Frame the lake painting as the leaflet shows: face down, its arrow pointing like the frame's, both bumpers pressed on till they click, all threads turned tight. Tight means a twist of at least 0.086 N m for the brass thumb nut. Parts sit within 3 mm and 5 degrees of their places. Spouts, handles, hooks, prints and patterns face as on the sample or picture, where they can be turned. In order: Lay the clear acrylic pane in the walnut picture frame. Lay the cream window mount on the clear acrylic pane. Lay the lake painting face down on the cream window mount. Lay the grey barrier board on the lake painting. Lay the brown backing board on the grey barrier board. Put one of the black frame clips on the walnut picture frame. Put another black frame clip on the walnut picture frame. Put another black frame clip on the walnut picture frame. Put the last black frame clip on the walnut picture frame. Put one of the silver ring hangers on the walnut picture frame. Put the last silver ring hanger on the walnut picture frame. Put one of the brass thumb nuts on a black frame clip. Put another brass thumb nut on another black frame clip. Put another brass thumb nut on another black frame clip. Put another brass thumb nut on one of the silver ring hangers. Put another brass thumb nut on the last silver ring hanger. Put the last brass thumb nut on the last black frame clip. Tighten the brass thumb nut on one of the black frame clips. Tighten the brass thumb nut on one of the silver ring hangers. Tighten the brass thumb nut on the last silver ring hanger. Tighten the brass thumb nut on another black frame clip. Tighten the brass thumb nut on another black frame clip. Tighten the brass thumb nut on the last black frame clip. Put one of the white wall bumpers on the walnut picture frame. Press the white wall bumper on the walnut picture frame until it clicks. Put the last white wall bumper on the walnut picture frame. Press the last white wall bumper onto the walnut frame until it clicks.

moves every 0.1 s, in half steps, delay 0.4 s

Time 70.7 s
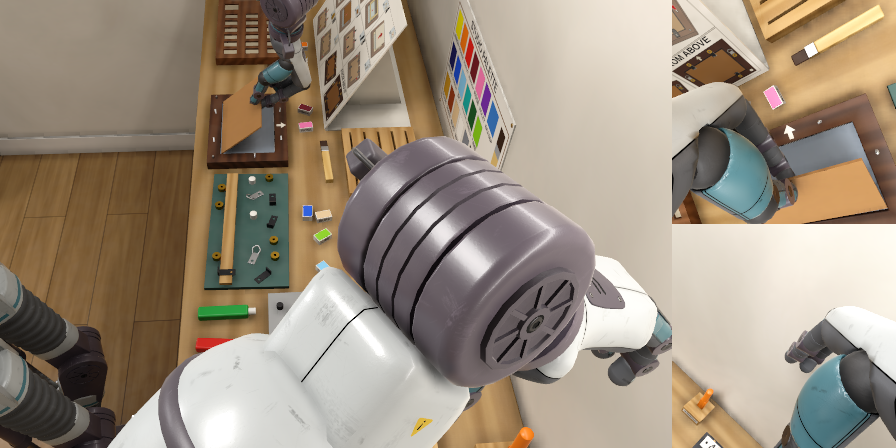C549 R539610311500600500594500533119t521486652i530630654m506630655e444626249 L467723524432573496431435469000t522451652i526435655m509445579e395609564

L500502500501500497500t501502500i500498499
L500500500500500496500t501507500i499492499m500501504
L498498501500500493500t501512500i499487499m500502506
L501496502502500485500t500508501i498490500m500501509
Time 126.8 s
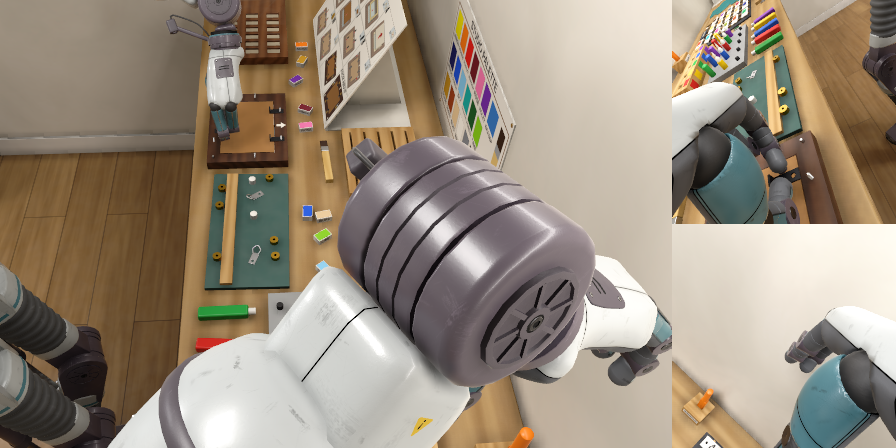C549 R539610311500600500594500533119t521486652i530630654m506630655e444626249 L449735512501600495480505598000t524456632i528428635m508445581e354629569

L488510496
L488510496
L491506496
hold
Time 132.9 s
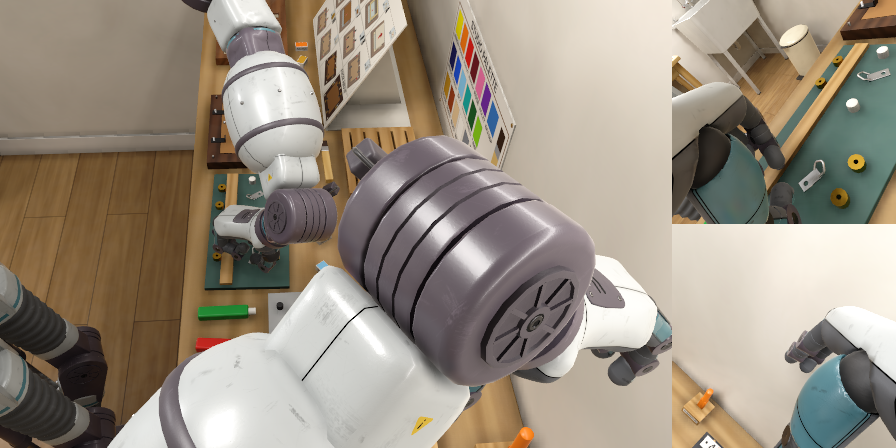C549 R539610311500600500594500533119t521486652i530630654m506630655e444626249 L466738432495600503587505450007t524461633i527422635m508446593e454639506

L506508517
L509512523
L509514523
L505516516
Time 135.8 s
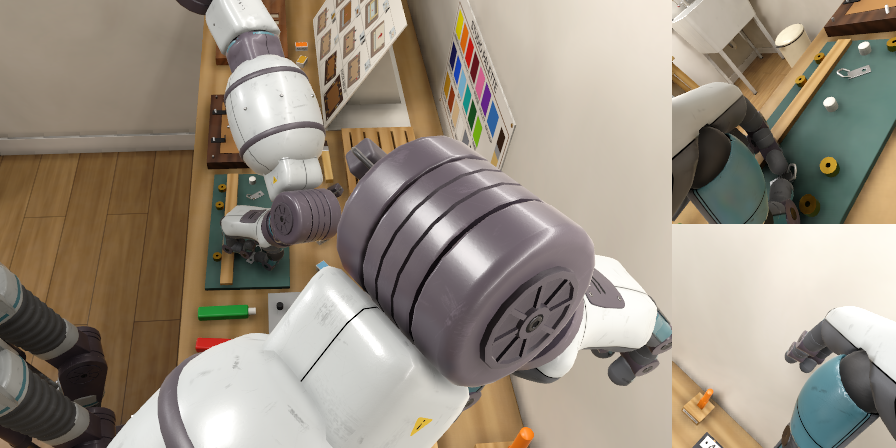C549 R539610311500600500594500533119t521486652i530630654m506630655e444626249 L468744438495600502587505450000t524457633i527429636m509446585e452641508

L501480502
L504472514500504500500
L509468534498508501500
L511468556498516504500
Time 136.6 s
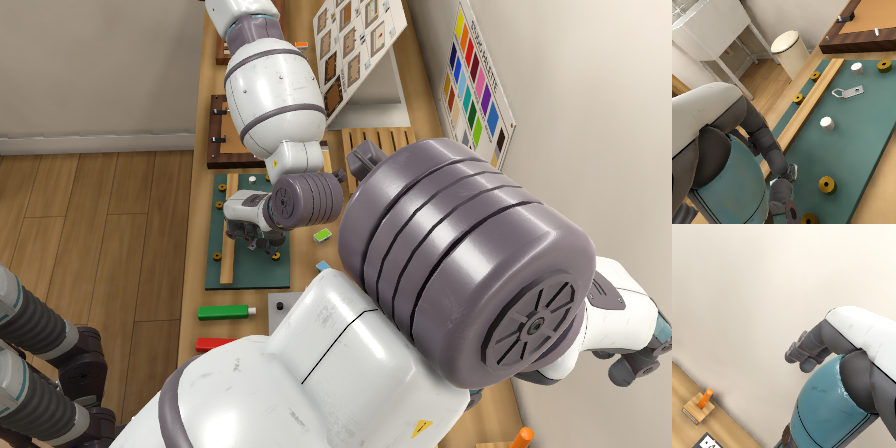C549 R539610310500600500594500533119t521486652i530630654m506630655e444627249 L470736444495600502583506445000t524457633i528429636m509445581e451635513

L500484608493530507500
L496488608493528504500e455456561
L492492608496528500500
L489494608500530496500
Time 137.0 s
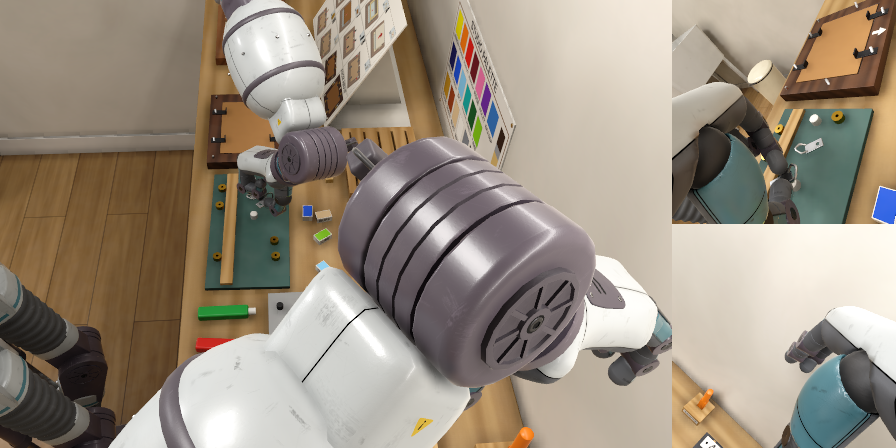C549 R539610311500600501594500533119t521486652i530630654m506630655e444627249 L472731467487599497569507428000t524457633i528429636m509445581e443626527

L483498607502530492500
L481500606505528490500
L476504606507528489500
L474512603506528487500e431472547
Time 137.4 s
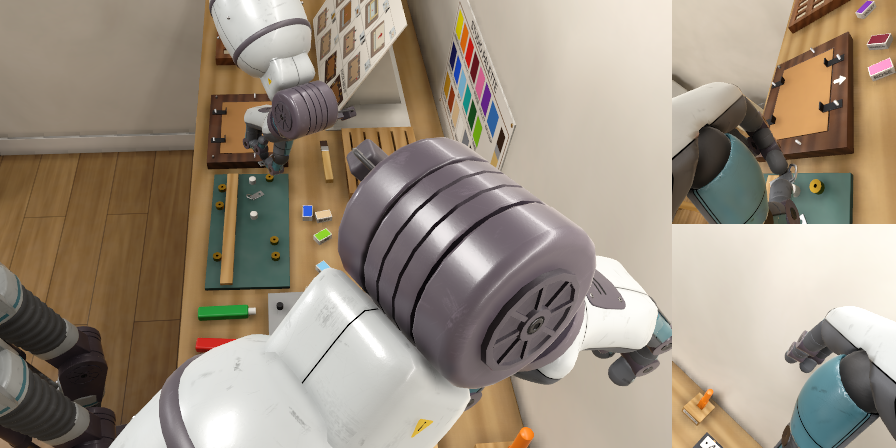C549 R539610311500600501594500533119t521486652i530630654m506630655e444627249 L470729490485599496551504414000t524457633i528429636m509445581e432617541

L473520597506528487500e420494549
L474524584505526490500e417516544
L477532566505520492500e433526532
L488524545504512495500e450524519
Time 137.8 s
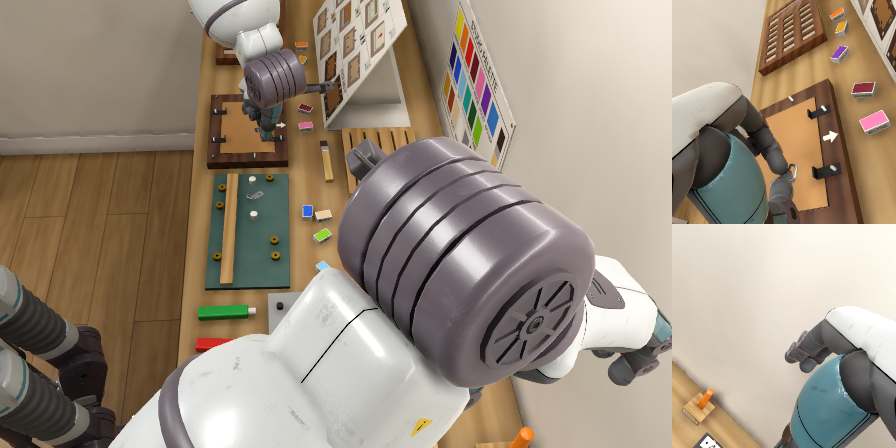C549 R539610311500600501594500533119t521486652i530630654m506630655e444627249 L466730514493600501532503405000t524457634i528429636m509445581e417610553

L493520523503506498500e469526510
L500512507e484518505
L498506501
L502500499501500497500
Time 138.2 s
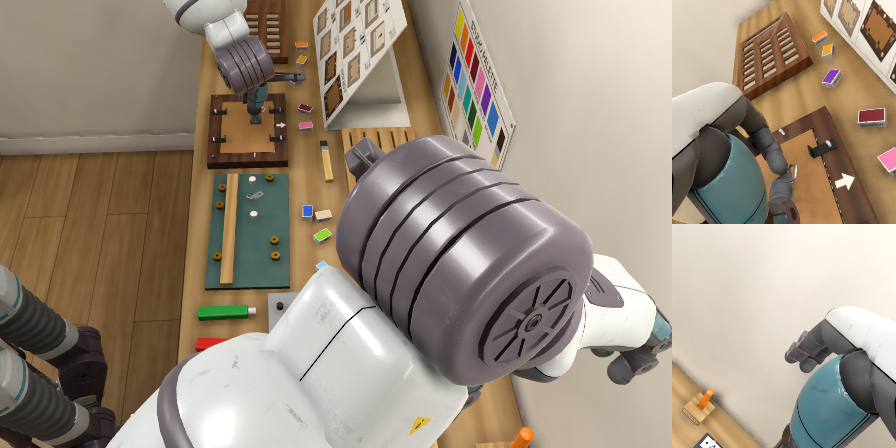C549 R539609311500600500594500533119t521486652i530630654m506630655e444627249 L462735529498600504517505402000t524457634i528429636m509445581e402614561

hold
hold
hold
L498504501
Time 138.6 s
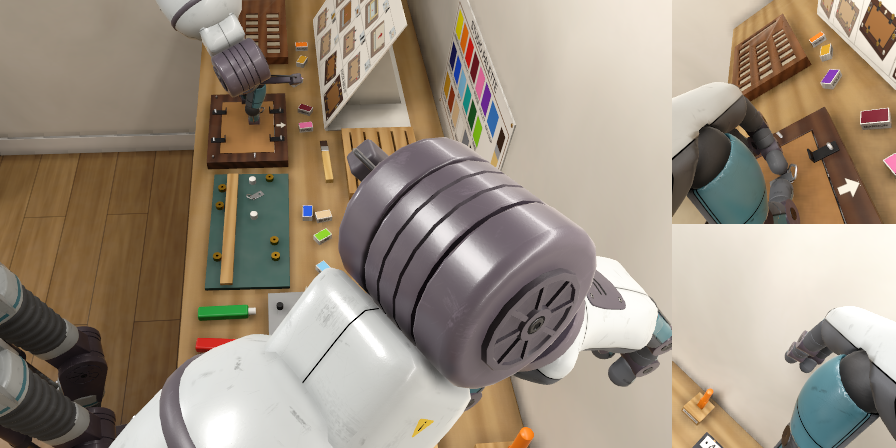C549 R539610310500600500594500533119t521486652i530630654m506630655e444626249 L462737530499600505516505401000t524457634i528429636m509445581e400617561

L498510501
L498514501
L499514503
L498512504
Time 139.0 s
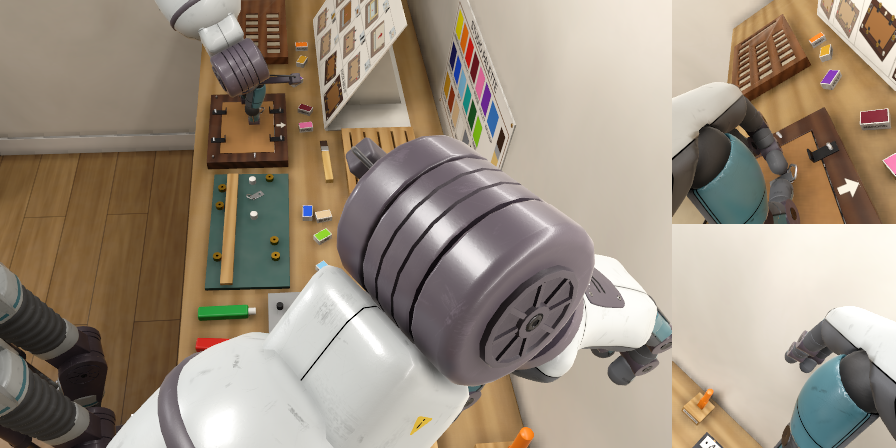C549 R539610311500600500594500533119t521486652i530630654m506630655e444626249 L462737530500600505516505401000t524457634i528429636m509445581e400617561

L498510504t501497499i500502499
Lt500499500i500501500
Lt500501500i500499500
hold
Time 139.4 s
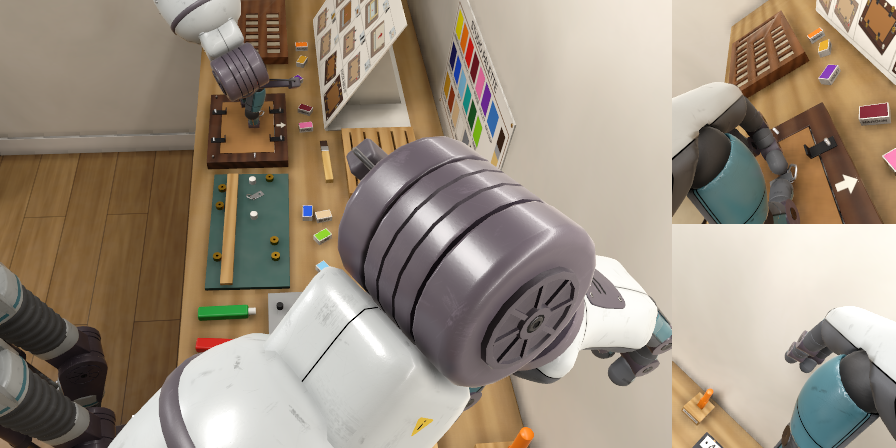C549 R539610311500600500594500533119t521486652i530630654m506630655e444626249 L462740530500600505516505401000t524457634i528429636m509445581e400618561

Lt500502500i500498500
Lt500503500i499495500m500500504
Lt500502500i499496500m500500507
Lm500500508
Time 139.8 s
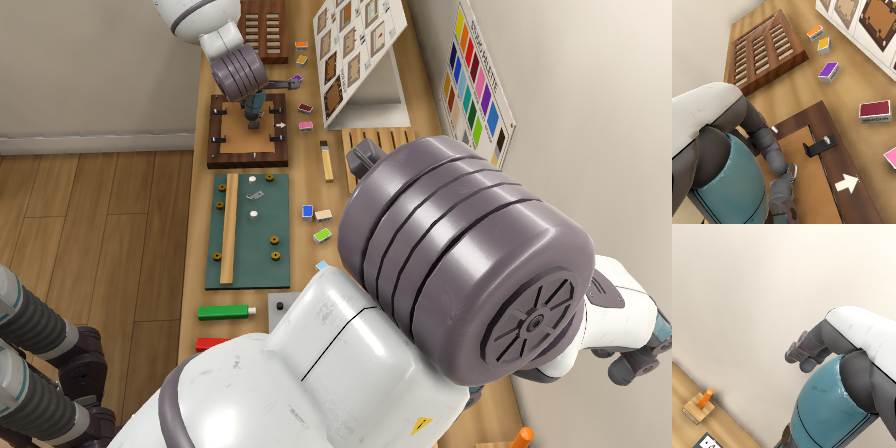C549 R539610311500600500594500533119t521486652i530630654m506630655e444626249 L461741530500600505516505401000t524457634i527429636m509445581e400619561

Lm500500507
L500496500m500500505
L500492500
L500484500498498501500t500499500
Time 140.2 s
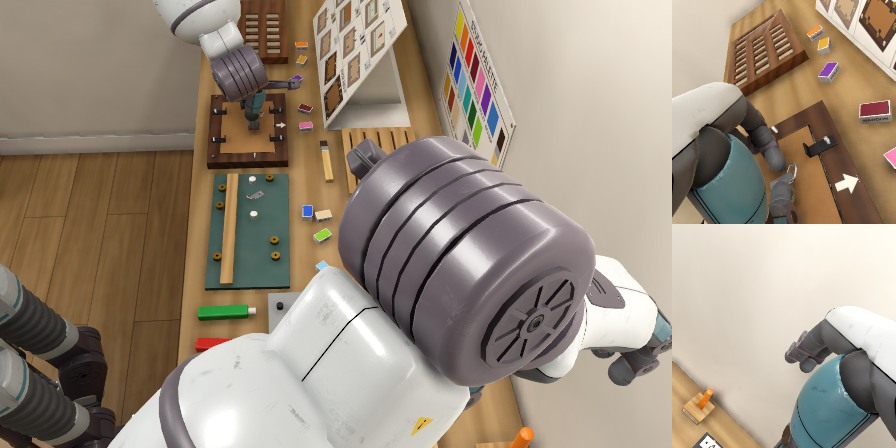C549 R539610311500600500594500533119t521486652i530630654m506630655e444626249 L461741530500600505516505401004t524460634i527424636m509446587e400619561

L500480500498492501500t500501500i500499500m500500501
L502482499500480500500
L503488498501468502500
L504492500501456502500
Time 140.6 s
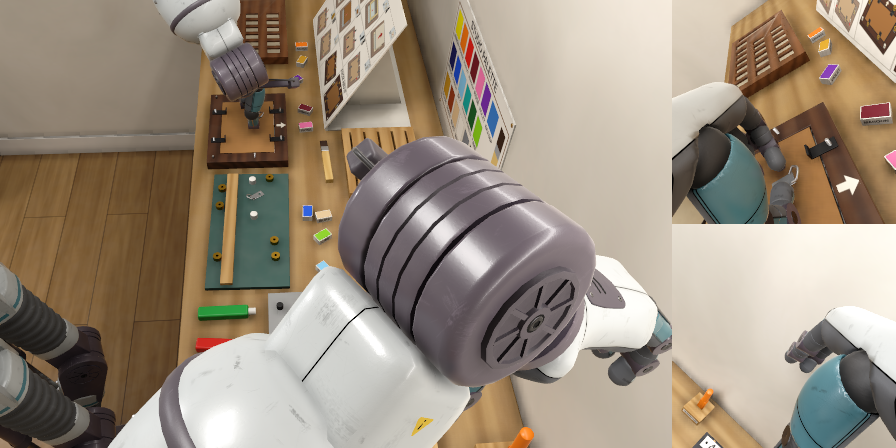C549 R539610311500600500594500533119t521486652i530630654m506630655e444626249 L461739530499600505517505402005t524460634i526424636m509446592e400618561

L506496501500446500500
L506498501498442501500
L504500502498442501500e519514488
L504498502500440500500
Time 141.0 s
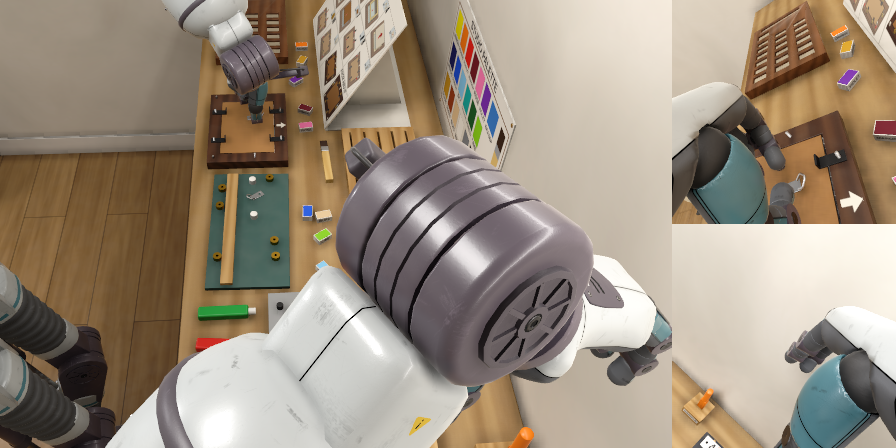C549 R539610311500600500594500533119t521486652i530630654m506630655e444626249 L462736530498600505539505408006t524461634i526423636m509446593e402619560

L504498500500440500500
L504500500498440501500
L506498501498442501500
L504498502498442501500
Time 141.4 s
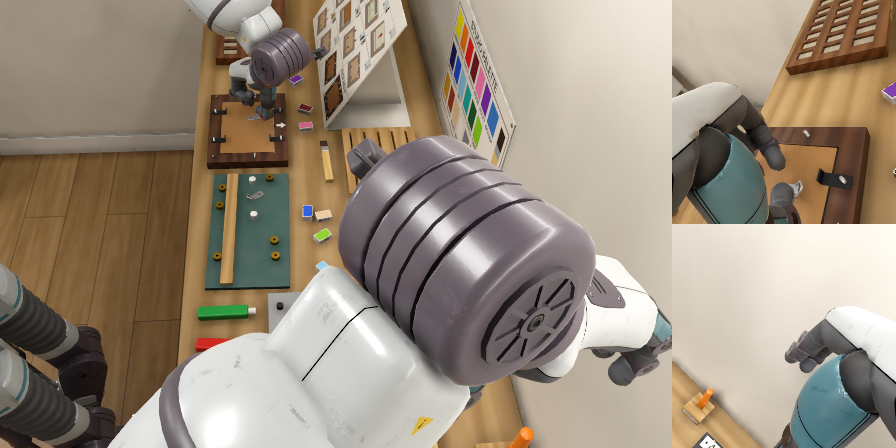C549 R539610311500600500594500533119t521486652i530630654m506630655e444626249 L463735531497600504575505434006t524461634i526423636m509446593e405622558

L503498501498440501500
L503498501500440500500
L503500501500442500500e489506505
L504498502497442499500
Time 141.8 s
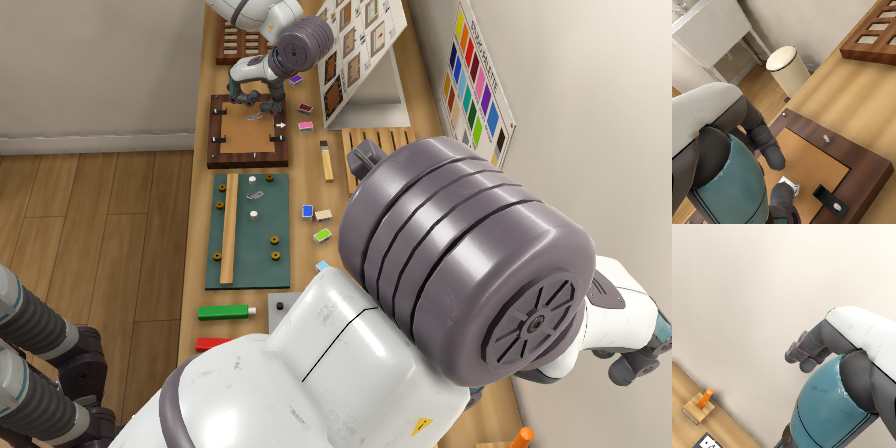C549 R539610311500600500594500533119t521486652i530630654m506630655e444626249 L464735531495600501596505474006t524461634i526423636m509446593e405626557

L504498502497440499500
L503498501500440500500
L503498501500440500500
L503498501497440499500
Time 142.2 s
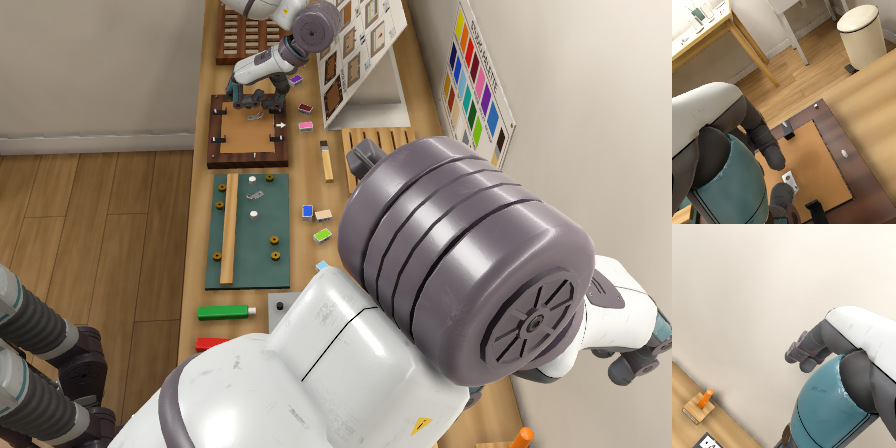C549 R539610311500600500594500533119t521486652i530630654m506630655e444627249 L464735531495600499598505519006t524461634i526423636m509446593e402629558

L500500500497442499500
L503500501499442498500
L501500502499440498500e452494518
L501500502499440498500
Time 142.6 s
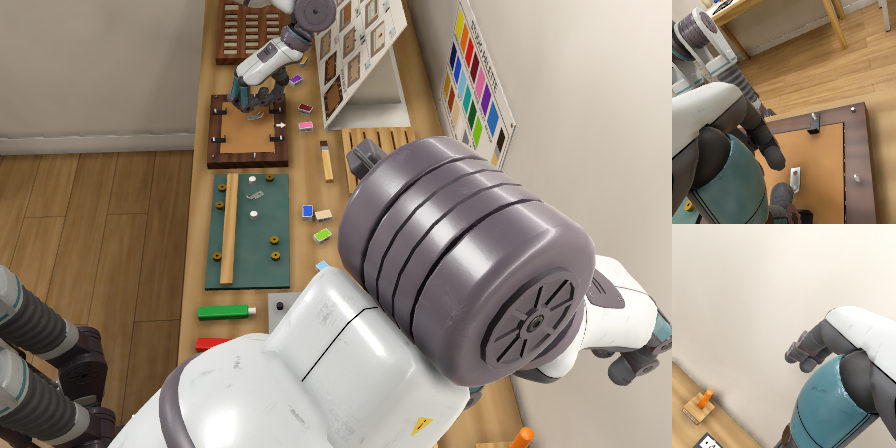C549 R539610311500600500594500533119t521486652i530630654m506630655e444627249 L465734530495600497579505561006t524461634i526423636m509446593e396631560

L503498501499440498500
L502500499499440498500
L500502500499442498500
L500502500498448497500
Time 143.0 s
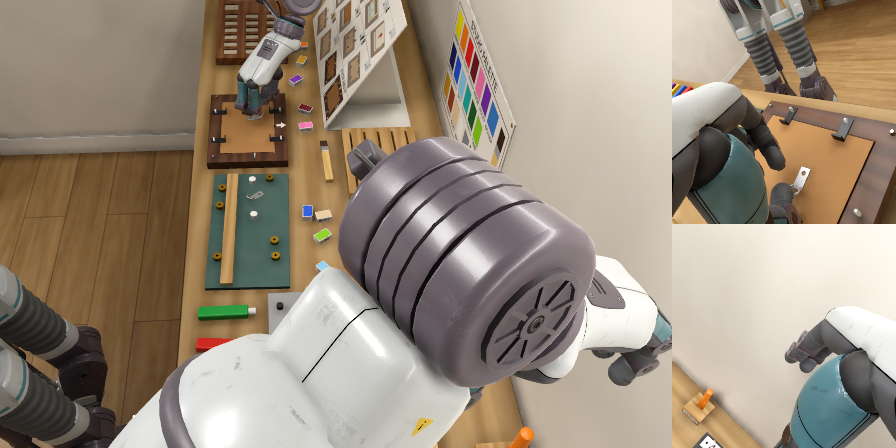C549 R539610311500600500594500533119t521486652i530630654m506630655e444627249 L466734530497600496544505589006t524461634i526423636m509446593e387630564

L501500502500454496500
L500500500501466497500
L500500500499480498500
L500502500499490498500
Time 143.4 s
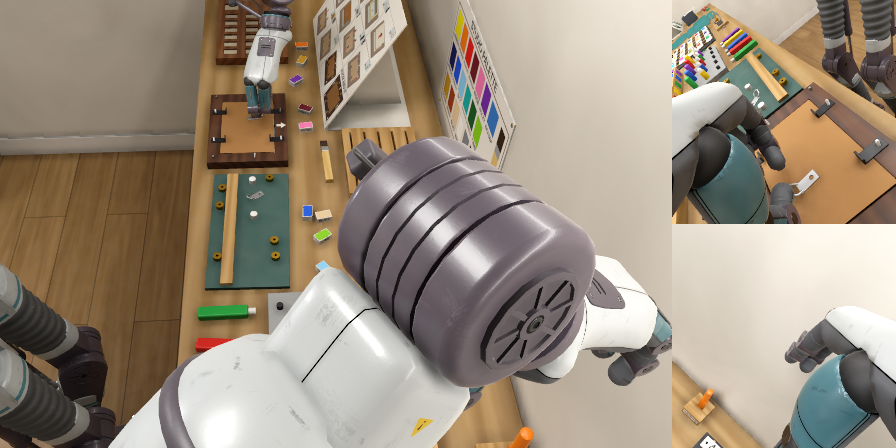C549 R539610311500600500594500533119t521486652i530630654m506630655e444627249 L467734530499600495502505600006t524461634i526423636m509446593e375629567

hold
hold
hold
L497502499t500501500i499499500
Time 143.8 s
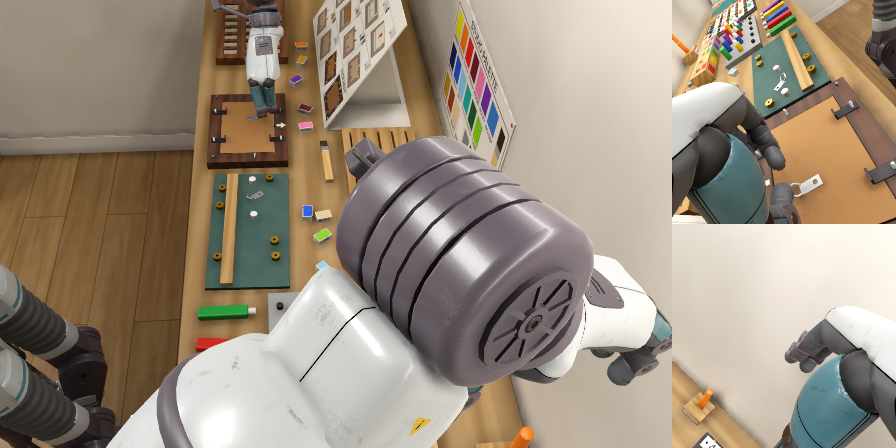C549 R539610311500600500594500533119t521486652i530630654m506630655e444627249 L467734530501600495484505599006t524461634i526423636m509446593e370628568

L493506500t500503500i499497500
L489512497
L487518498500502500500
L487520498
L493520500
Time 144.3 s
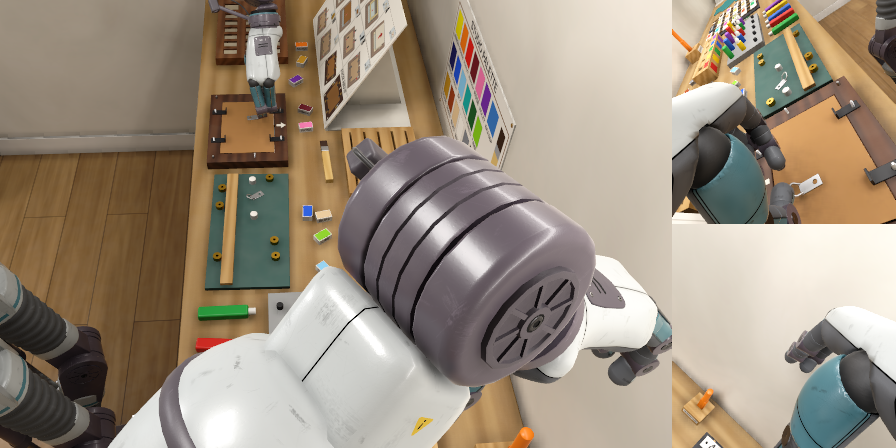C549 R539610311500600500594500533119t521486652i530630654m506630655e444626249 L466735530501600495484505599006t524461634i526423636m509446593e369629568

L497518499
L500518500
L500516500
hold
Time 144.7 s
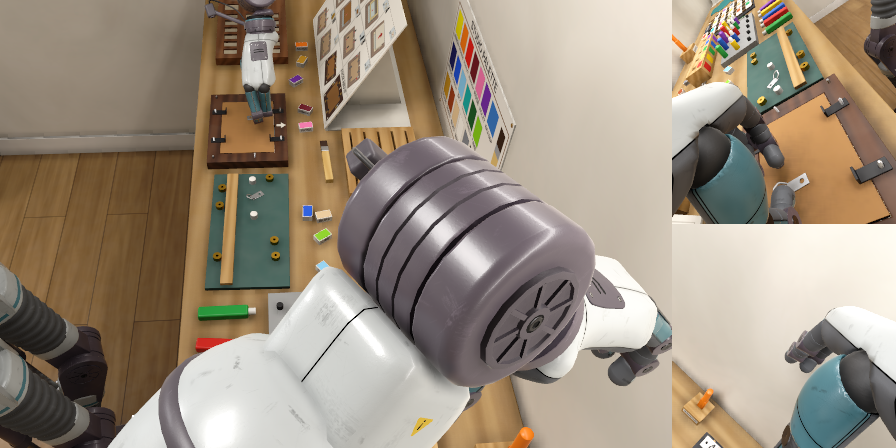C549 R539610311500600500594500533119t521486652i530630654m506630655e444626249 L464738530501600495485505599010t524463634i526420636m509446593e368630568

L500508500
hold
Li500500499
Lt500497501i500502500
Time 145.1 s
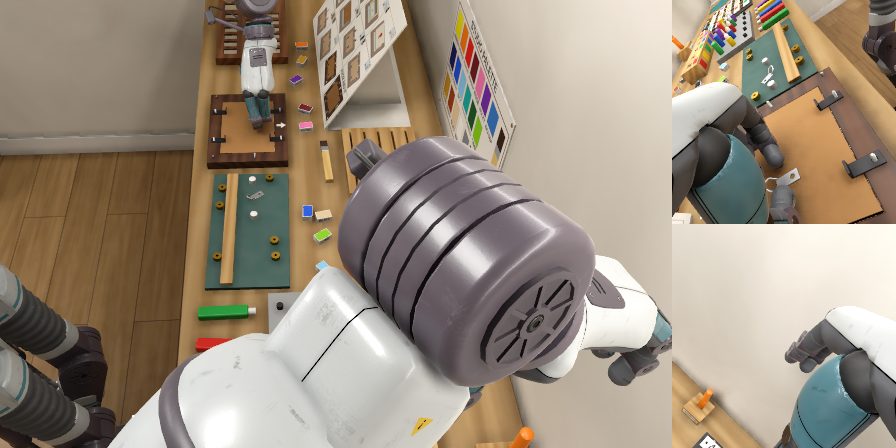C549 R539610311500600500594500533119t521486652i530630654m506630655e444626249 L464741530501600495485505599010t524463633i526420636m509446593e369631567

L500504500t500494500i500505500
L500500500t500496501
Li500505500
Lt500499500i500505500
Lt500498500i500505500
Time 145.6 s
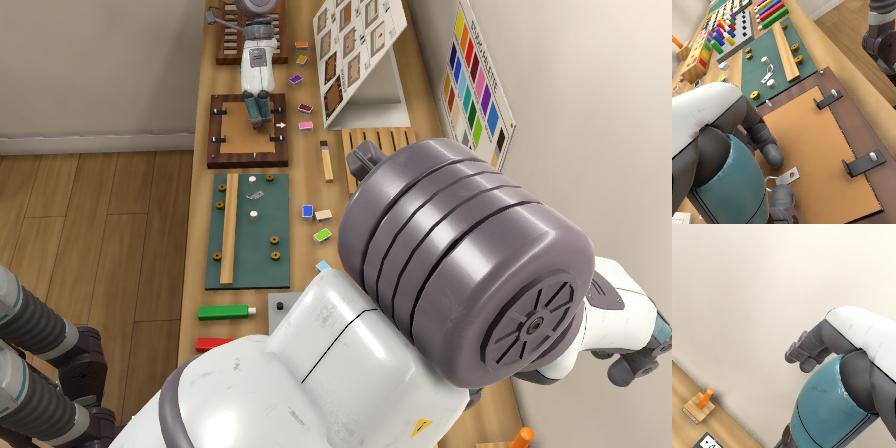C549 R539610311500600500594500533119t521486652i530630654m506630655e444627249 L464741530501600495485505599007t524461633i526422635m509446593e369631567

Lt500497500i500505500
Lt500497500i500505500
Lt500501500i500501500
Lt501498499i501502499m500500498
